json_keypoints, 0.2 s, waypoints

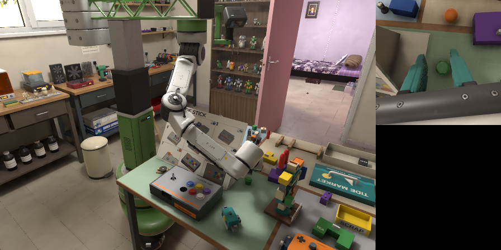R 715 -179 88, -12 68 -72, 98 18 0, 39. Base. Camera 903 -1016 686, -46 78 -43, 86 50 -1
{"arm": {"points": [729.8, -260.6, 174.7, 685.9, -184.1, 88.1, 744.3, -173.7, 88.1]}, "base": [0.0, 0.0, 0.000]}

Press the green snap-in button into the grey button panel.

{"arm": {"points": [729.8, -256.8, 174.4, 684.5, -181.1, 87.8, 742.7, -169.6, 87.7]}}
